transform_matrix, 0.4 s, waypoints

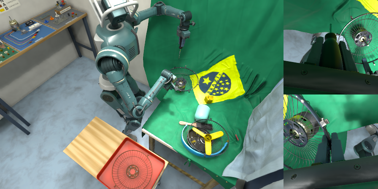R 401 -45 851, 22 30 -93, -58 -73 -37, 5. L 449 233 1047, 0 -1 -100, 45 -89 1, 29. Base. Camera 328 -888 1820, -11 61 -78, 99 14 -4
right matrix: 0.786 -0.577 0.224 0.401 -0.618 -0.726 0.301 -0.045 -0.011 -0.375 -0.927 0.851; gripper: 0.005
left matrix: 0.893 0.451 0.001 0.449 0.451 -0.893 -0.010 0.233 -0.004 0.009 -1.000 1.047; gripper: 0.029
base: 0.000 0.000 0.000

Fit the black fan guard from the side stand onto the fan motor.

right matrix: 0.786 -0.576 0.226 0.401 -0.618 -0.725 0.303 -0.045 -0.011 -0.378 -0.926 0.848; gripper: 0.000
left matrix: 0.893 0.451 0.001 0.448 0.451 -0.893 -0.010 0.233 -0.004 0.009 -1.000 1.047; gripper: 0.000
